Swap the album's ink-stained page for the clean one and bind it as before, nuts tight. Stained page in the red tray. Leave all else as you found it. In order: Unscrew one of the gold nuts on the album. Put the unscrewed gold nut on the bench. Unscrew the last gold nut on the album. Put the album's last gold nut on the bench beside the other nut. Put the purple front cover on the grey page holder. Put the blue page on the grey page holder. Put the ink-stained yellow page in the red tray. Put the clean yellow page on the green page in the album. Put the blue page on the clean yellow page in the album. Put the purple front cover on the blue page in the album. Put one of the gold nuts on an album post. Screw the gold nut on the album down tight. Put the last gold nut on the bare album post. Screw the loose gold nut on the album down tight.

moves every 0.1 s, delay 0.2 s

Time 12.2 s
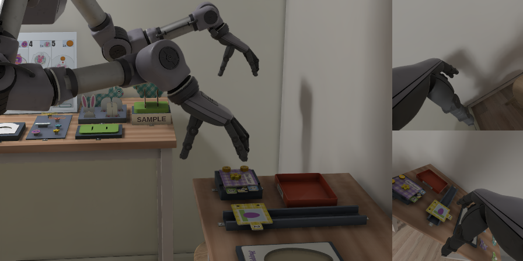C518 R508608543500600500599500510096t515488623i526605624m505606625r484606622l460602603e408564507 L533612753500600500401500490096t515512623i526395624m505394625r484394622l460398603e435584727

hold
R500498500 L500498500
R500492500e500492500 L500492500e500492500
R500485500e500486501 L500485500e500484500
R500479500e500478499 L501478500e500479500
R500474500e502469493 L500475500e501478501
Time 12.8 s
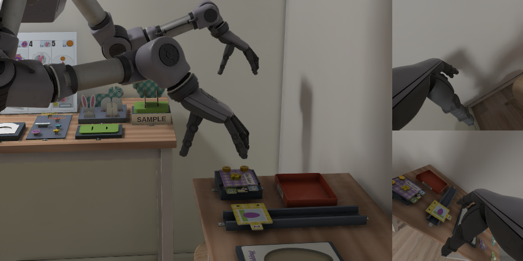C518 R508604543500600500599500510096t515488623i526605624m505606625r484606622l460602603e408560506 L533609753500600500401500490096t515512623i526395624m505394625r484394622l460398603e435581727

R500473500e503469494 L500474499e501478501
R500478500e501477498 L500478500e500479500
R500481500e499481501 L500480500e500479500
R500480500e500479500 L500479500e500479500
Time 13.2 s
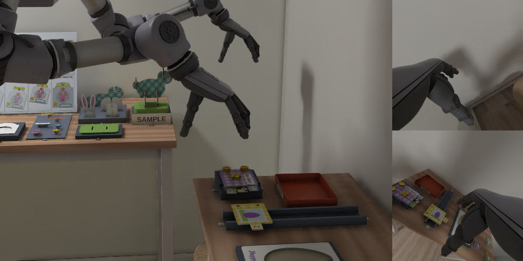C518 R508594543500600500599500510096t515488623i526605624m505606625r484606622l460602603e409548504 L533598753500600500401500490096t515512623i526395624m505394625r484394622l460398603e435572727

R500480500e500479500 L500480500e500480500
R500480500e500479500 L500480500e500479500
R500480500e500481501 L500481500e500480500
R500479500e500480501 L500480500e500479500
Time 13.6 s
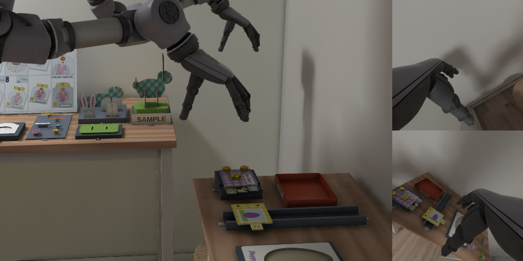C518 R508585543500600500599500510096t515488623i526605624m505606625r484606622l460602603e409539505 L533589753500600500401500490096t515512623i526395624m505394625r484394622l460398603e435563727

R500483500e498486505 L500483500e499480499
R500490500e496496509 L500490500e499484498
hold
hold
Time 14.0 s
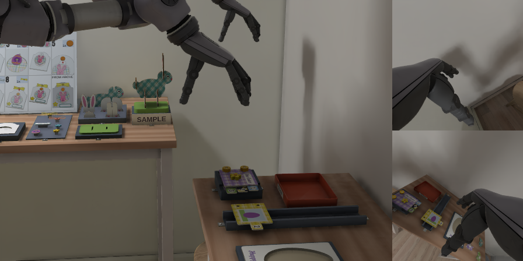C518 R508578543500600500599500510096t515488623i526605624m505606625r484606622l460602603e408533506 L533582753500600500401500490096t515512623i526395624m505394625r484394622l460398603e435555727

hold
hold
hold
L500499500 B500499502
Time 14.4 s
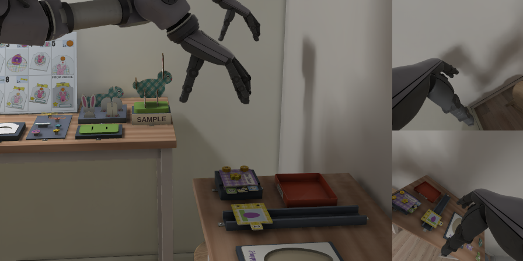C518 R508578543500600500599500510096t515488623i526605624m505606625r484606622l460602603e408534507 L533583753500600500401500490096t515512623i526395624m505394625r484394622l460398603e435554727

B498497509
B496494522
B494491535
B492487547
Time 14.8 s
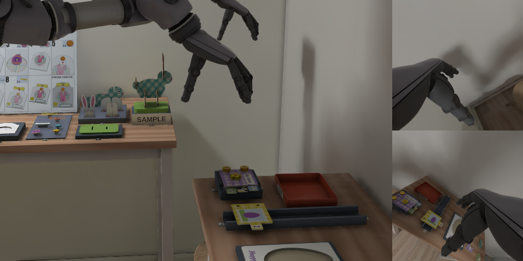C518 R510578545500600500599500513096t515488623i526605624m505606625r484606622l460602603e411534506 L529582756500600500401500487096t515512623i526395624m505394625r484394622l460398603e431554726

B490484557
B489481566
B488480572
B487479576
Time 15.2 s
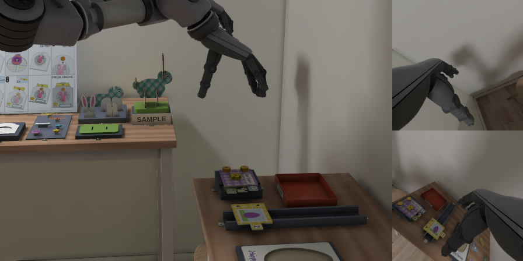C518 R519578558500600500596500529096t515488623i526605624m505606625r484606622l460602603e428534503 L504582769500600500404500471096t515512623i526395624m505394625r484394622l460398603e413554724

B487479576
B487478576
B488480571
B489481568
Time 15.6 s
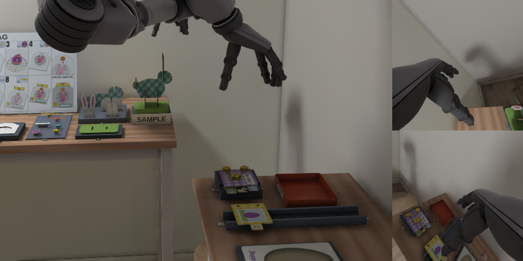C518 R528578578500600500587500550096t515488623i526605624m505606625r484606622l460602603e453534504 L466582780500600500413500450096t515512623i526395624m505394625r484394622l460398603e387554715

B490483560
B492486551
B494490538
B495493527
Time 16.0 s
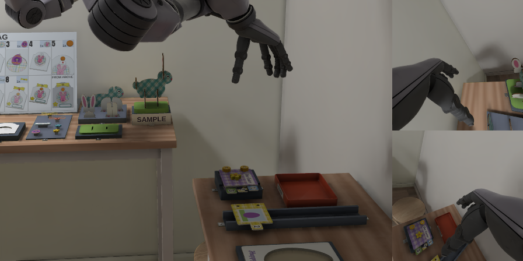C518 R533578594500600500576500565096t515488623i526605624m505606625r484606622l460602603e472534508 L435582782500600500424500435096t515512623i526395624m505394625r484394622l460398603e369554704

B497496514
hold
hold
R500500500
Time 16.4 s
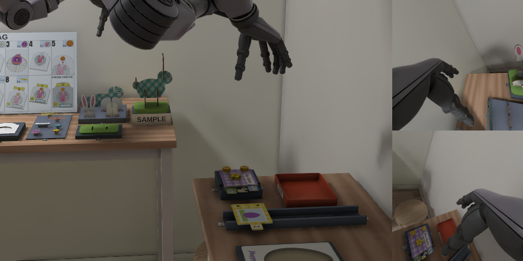C518 R534578600500600500572500569096t515488623i526605624m505606625r484606622l460602603e477534510 L426582781500600500428500431096t515512623i526395624m505394625r484394622l460398603e364554700

hold
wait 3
Rr501490501l500498501
Rr504458494l505476507
Rr505437467l511447495
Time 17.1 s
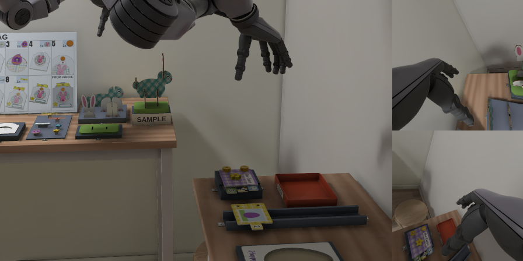C518 R534578600500600500573500569096t515488623i526605624m505606625r484606622l460602603e477534510 L426582782500600500427500431096t515512623i526395624m505394625r484394622l460398603e364554701

Rr503449447l512440467
Rr501478457l507462454
Rr500496479l501490466
Rr500499493l499501485
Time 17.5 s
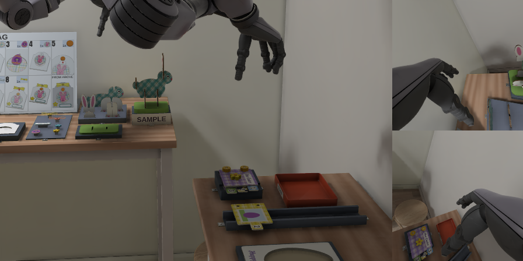C518 R534578600500600500573500569096t515488623i526605624m505606625r489540580l473540586e477534510 L426582782500600500427500431096t515512623i526395624m505394625r484394622l460398603e364554701

Rr500500495l500501494
R499503500500503500500t500503501i500497501m500496500l500500496
R498507501500508500500t500507501i499493501m500493500
R496511502500512500500t500510501i499490501m500490500
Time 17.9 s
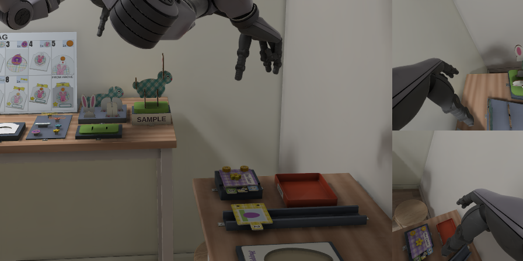C518 R534578600500600500573500568096t515488623i526605624m505606625r489539567l473538561e476535511 L426582782500600500427500431096t515512623i526395624m505394625r484394622l460398603e364554701

R495513503500515500500t500511501i499490500m500489500
R494514503500517500500t500510500i499490500m500489500
R494515503500518500500t500511500i499490500m500489500
R494515503499518500500t500511500i499490500m500489500
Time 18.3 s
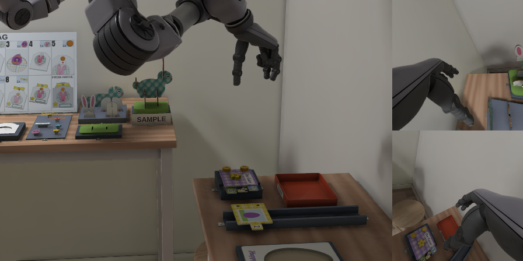C518 R532583600500600500585500553079t515500625i525593626m505594625r489540566l473538560e462554524 L426582782500600500427500431096t515512623i526395624m505394625r484394622l460398603e364554701

R494516503499518500500t500511500i499490500m500489500
R494515504499517499500t500511500i499490500m500489500
R494515503499517499500t500510500i499489500m500489500
R494515503500518500500t500509500i499495500m500495500
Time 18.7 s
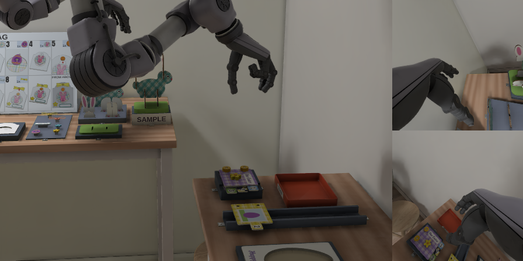C518 R529589602500600500596500529052t515513625i523580626m505580625r489540566l473538560e448566542 L426582782500600500427500431096t515512623i526395624m505394625r484394622l460398603e364554701

R494515503500518500500t500503500i500495500m500496500
R495515503500517500500t500503500m500498500
R495515503500517500500t500503499i500495499m500496499r500500499
R494515503499517500500t500501500i500499500m500499500r500501500
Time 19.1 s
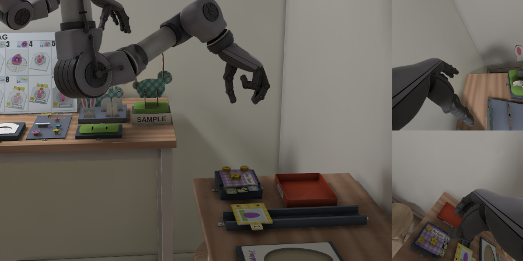C518 R527596603500600500600500503035t515522625i523572626m505572625r489540566l473538560e439570555 L426582782500600500427500431096t515512623i526395624m505394625r484394622l460398603e364554701

R494515503499517500500r500501500
R494515504500518500500r500500501
R494515503500518500500
R494515503500518500500
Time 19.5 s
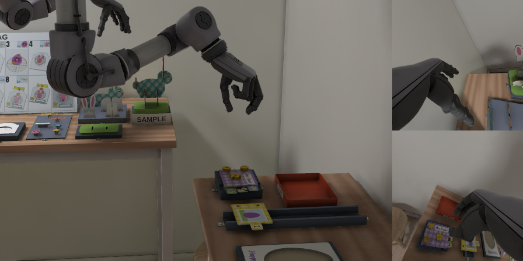C518 R524602604500600500597500477032t515523625i523570626m505570625r489541566l473538560e434571565 L426582782500600500427500431096t515512623i526395624m505394625r484394622l460398603e364554701

R495515503500517500500t500501500
R495515503500517500500
R495515502499518500500
R494515503499518500500
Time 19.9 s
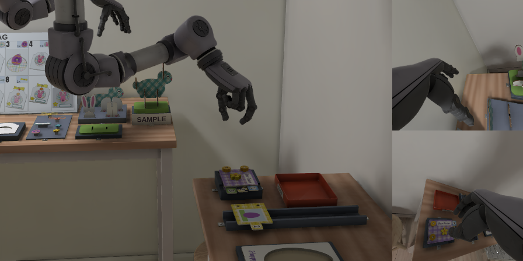C518 R522609606500600500588500453032t515523625i523570626m505570625r489540567l473538560e433571573 L426582782500600500427500431096t515512623i526395624m505394625r484394622l460398603e364554701

R494514503500517500500
R494515503500517500500
R495515503500517500500
R495517503500517500500
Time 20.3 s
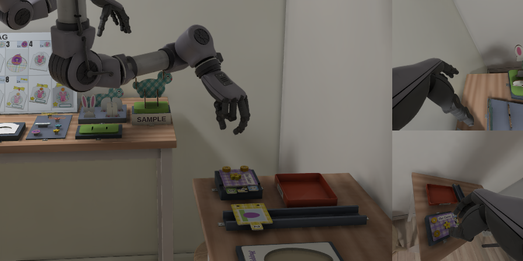C518 R519615607500600500573500431032t515524625i523570626m505570625r489540567l473538560e434570579 L426582782500600500427500431096t515512623i526395624m505394625r484394622l460398603e364554701

R494520503500517500500
R495524503500515500500
R496528502500511500500
R498526500500507500500
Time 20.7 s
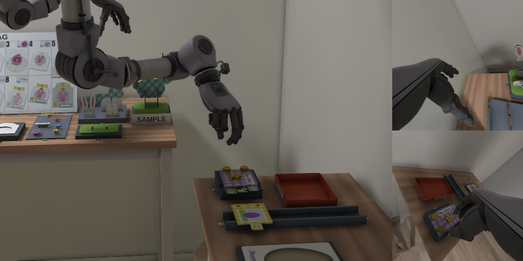C518 R517623608500600500553500415032t515524625i523570626m505570625r489540567l473538560e437570583 L426582782500600500427500431096t515512623i526395624m505394625r484394622l460398603e364554701

R499520500
R500511500
R500504500
hold
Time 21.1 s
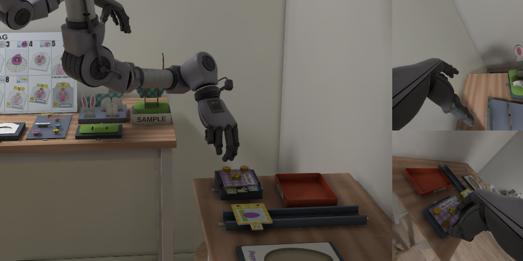C518 R516633608500600500545500411032t515524625i523570626m505570625r489540567l473538560e439570585 L426582782500600500427500431096t515512623i526395624m505394625r484394622l460398603e364554701

hold
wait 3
R501500500
R502502501
R503503502
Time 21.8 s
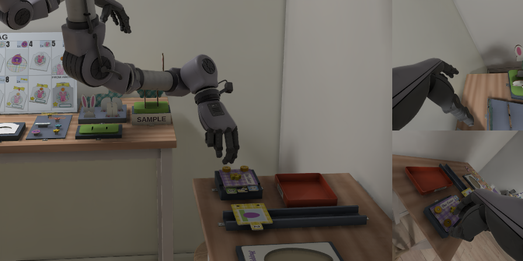C518 R516633608500600500546500411032t515524625i523570626m505570625r489540567l473538560e439570585 L426582782500600500427500431096t515512623i526395624m505394625r484394622l460398603e364554701

R503504503
R503505503
R503505502
R502505501
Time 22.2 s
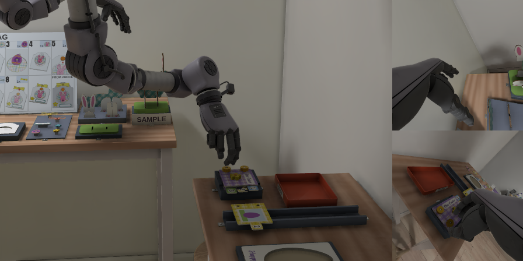C518 R518635609500600500546500411032t515524625i523570626m505570625r489540567l473538560e441569586 L426582782500600500427500431096t515512623i526395624m505394625r484394622l460398603e364554701

R501505501
R501505501
R500505500
R500505500
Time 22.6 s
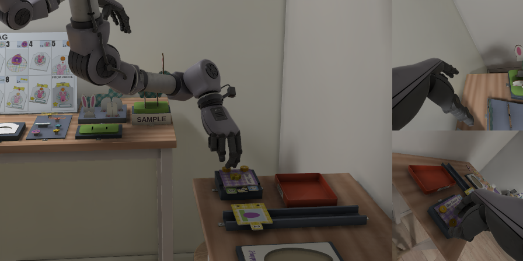C518 R518637610500600500546500411032t515524625i523570626m505570625r489540567l473538560e442569586 L426582782500600500427500431096t515512623i526395624m505394625r484394622l460398603e364554701

R500505500
R500505500
R500505500
R500505500
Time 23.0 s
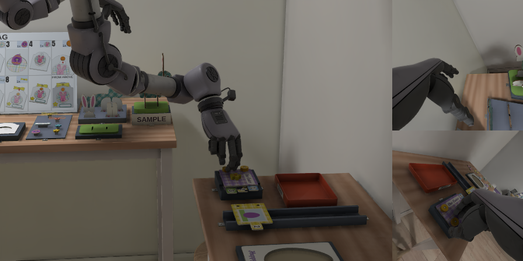C518 R518639610500600500546500411032t515524625i523570626m505570625r489540567l473538560e443569587 L426582782500600500427500431096t515512623i526395624m505394625r484394622l460398603e364554701

R500504500
R500504500
R500500500i500501500
hold
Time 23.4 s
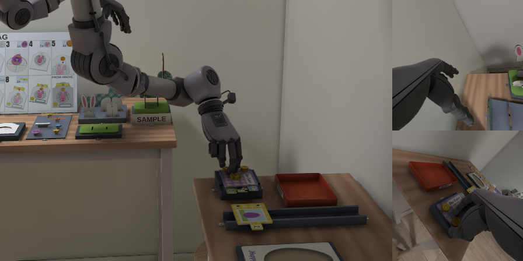C518 R518641610501600499546499411031t515524625i522569625m505570625r489540567l473538560e443569587 L426582781500600500427500431096t515512623i526395624m505394625r484394622l460398603e364554701

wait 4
R499499500
R499499500501500501500t500503500i500498500m500498500
Rt500506500i499494500m500495500
R500500500t500509500i499491500m500492500
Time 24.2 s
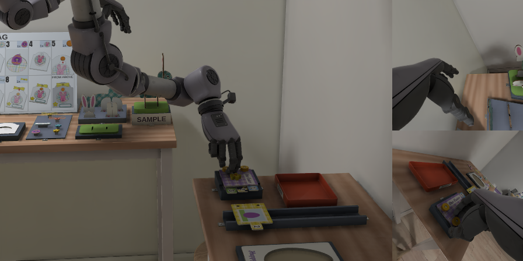C518 R518640610500600500546500411032t515524625i523570626m505570625r489540567l473538560e443569587 L426582782500600500427500431096t515512623i526395624m505394625r484394622l460398603e364554701

Rt500505500i499494500m500495500
Rt500505500i499494500m500495500
Rt500501499i500498499m500499499r500500499
Rt500506498i500495498m500497498r500500498l500500499
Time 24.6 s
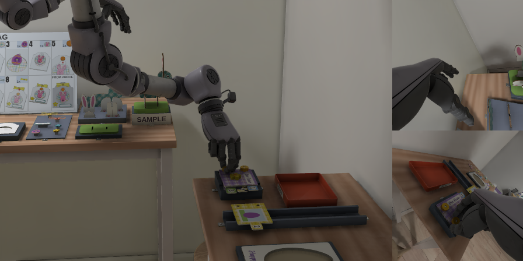C518 R518640610499600501546501411017t515531625i522563626m505564626r489540567l473538560e443569586 L426582782500600500427500431096t515512623i526395624m505394625r484394622l460398603e364554701

Rt501512496i499493497m500494497r500500497l500500497
Rt501516495i499491497m500492497r500500497
Rr500500497
Rr500500497l500500498
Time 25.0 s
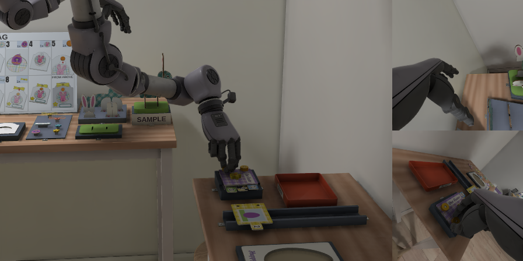C518 R518640610499600501546501411013t515534624i522562625m505562625r489540564l473538558e443569586 L426582782500600500427500431096t515512623i526395624m505394625r484394622l460398603e364554701

Ri499491497r500500497l500500498
Rr500500497l500500498
R500499500500499500500t502516494i499489497m500491497r500501497l500500498
R499499500500494500500t502518493i499488496m500490496r500501497l500501498
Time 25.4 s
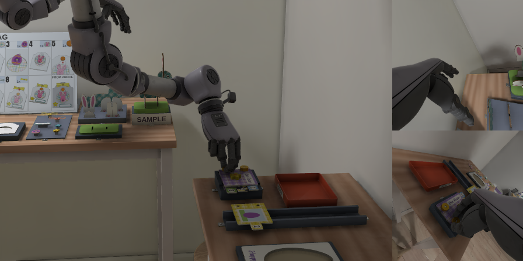C518 R518640610499600501546501411012t515534624i522561625m505562625r489540560l473538555e443569587 L426582782500600500427500431096t515512623i526395624m505394625r484394622l460398603e364554701

R499500500500488500500t502519493l500501498
R499500500500482500500r500501498l500501498
R499500500500475500500
R499500500500468499500
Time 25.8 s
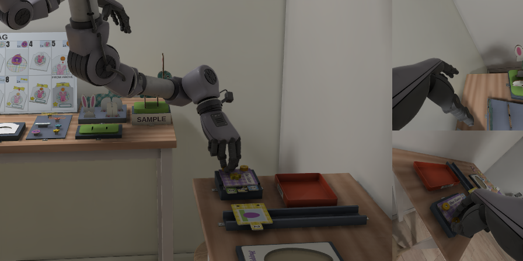C518 R518640610499600500556501417012t515535624i522561625m505562625r488541557l473539553e439570584 L426582782500600500427500431096t515512623i526395624m505394625r484394622l460398603e364554701

R499500499500462499500r500501499l500501499
R499500499501456500500
R500500499501453500500
R500500499501451500500
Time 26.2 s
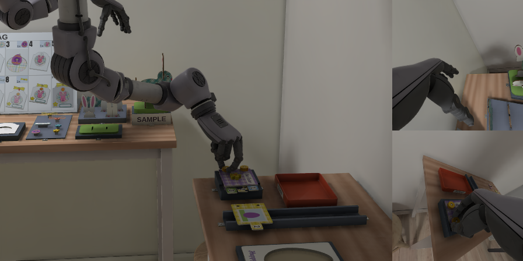C518 R518640610499600500589500455012t515535624i522561625m505562625r488542556l472539551e431571572 L426582782500600500427500431096t515512623i526395624m505394625r484394622l460398603e364554701

R500499499501450500500
R500499498501450499500
R500500498501449499500
R501500499501451500500
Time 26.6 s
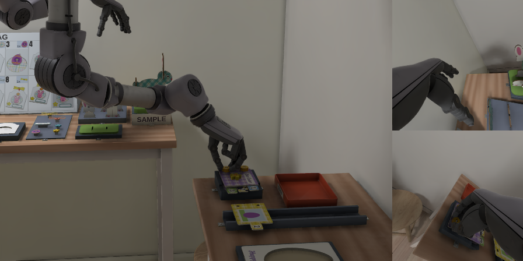C518 R517640609499600500597501526012t515535624i522561625m505562625r488543555l472540551e430570557 L426582782500600500427500431096t515512623i526395624m505394625r484394622l460398603e364554701

R501499499501450500500
R501499499501450501500
R501499498501449501500
R501499499501450501500
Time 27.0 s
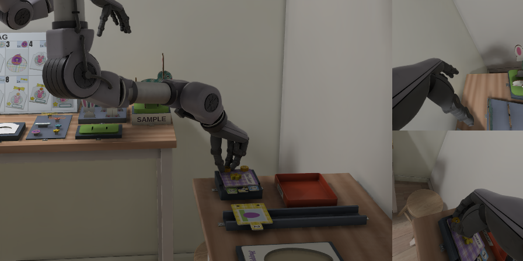C518 R517641609500600499554500584012t515535624i522561625m505562625r488543555l472540551e444567545 L426582782500600500427500431096t515512623i526395624m505394625r484394622l460398603e364554701

R501500499501450501500
R502499499501449501500
R502499499500449501500
R502499499500450501500
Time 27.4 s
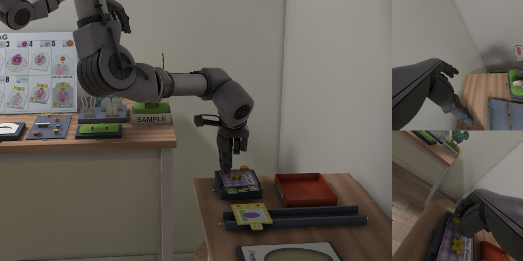C518 R517641608501600500483500599012t515535624i522561625m505562625r488543555l472540551e462564547 L426582781500600500427500431096t515512623i526395624m505394625r484394622l460398603e364554701

R502499500500451501500t502514495i499492497m500493497
R501499500500456501500t500505498i500497499m500498499
R500499500499465501500t500499500i500501500m500501500
R500499500499481501500
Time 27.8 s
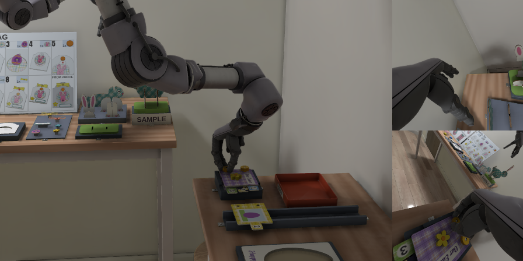C518 R518640608501600501422500563012t516534624i522561625m505562625r488543555l472540551e473563564 L426582782500600500427500431096t515512623i526395624m505394625r484394622l460398603e364554701

Ri500501500m500501500
Rt500500499m500501500
Rt500498500i500503500m500503500
Rt500496500i500504500m500504500
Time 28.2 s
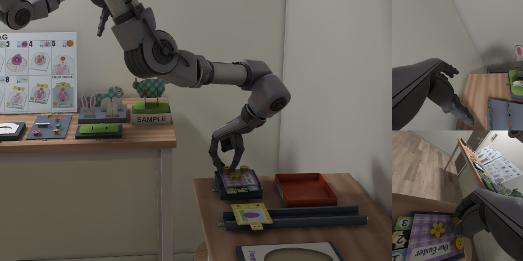C518 R518640608500600501410499543016t515532624i522563625m505564625r488543555l472540551e475562570 L426582781500600500427500431096t515512623i526395624m505394625r484394622l460398603e364554701

R500500499500502500500i500503500m500503500
R500500499500513500500t500497500m500501500r500499504l500499503
R500500499499526500500r500499505l500499504
R499501499500541500500t500498500r500499505l500499505
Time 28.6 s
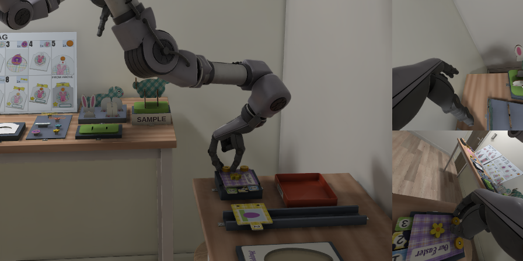C518 R518640608500600501411499546023t515529624i522566625m505567625r488543555l472540551e474563568 L426582782500600500427500431096t515512623i526395624m505394625r484394622l460398603e364554701

R499501500500551500500r500499506l500499505
R498500500500556500500t500499501r500499505l500499504
R498499501501557500500r500499504l500499503
R498500501501556500500
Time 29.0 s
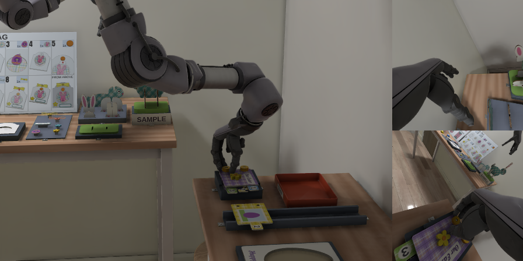C518 R518640608500600499455501589025t515527624i522566625m505567625r489541563l473538557e464564550 L426582781500600500427500431096t515512623i526395624m505394625r484394622l460398603e364554701

R499500501501557499500
R499500502501557499500r500500501
R499499502500555499500
R500499502500553499500
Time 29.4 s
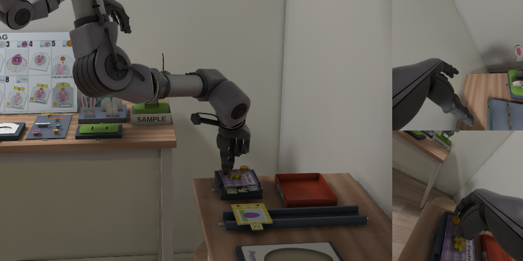C518 R517640608499600500535501594025t515527625i522567625m505567625r489540565l473537559e445567544 L426582782500600500427500431096t515512623i526395624m505394625r484394622l460398603e364554701

R500499502500552499500
R500500502499552499500
R500500503499553499500
R500500503499554499500
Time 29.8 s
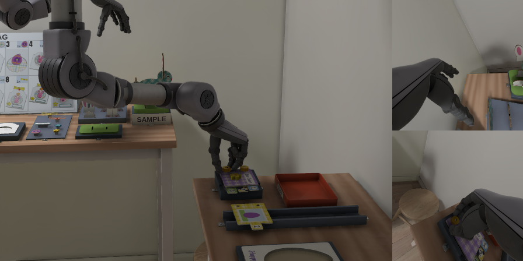C518 R517640608498600501591502542025t515527625i522567625m505567625r489540566l473537559e431570556 L426582781500600500427500431096t515512623i526395624m505394625r484394622l460398603e364554701

R501500502499555499500t500501500
R502499502498556499500t500505500i500496500m500497500
R502499501498557500500t500506500i500495500m500495500
R501499501499550500500t500506500i500495500
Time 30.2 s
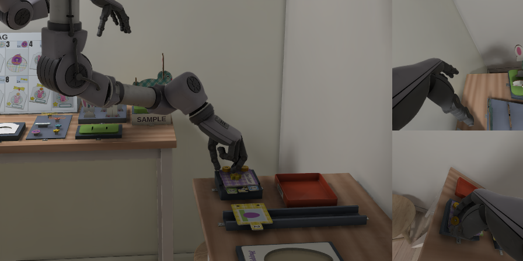C518 R517640609499600501593501464024t515527625i522566625m505567625r489540566l473537559e432571573 L426582781500600500427500431096t515512623i526395624m505394625r484394622l460398603e364554701

R501499501499541500500t500505500i500495500m500495500
R500499500499519500500t500502499i500499500m500498500
R500499500499491501500t501506498i500497499m500498499r500500499
R498501499499467501500t501512496i500495498m500496498r500500497l500500498
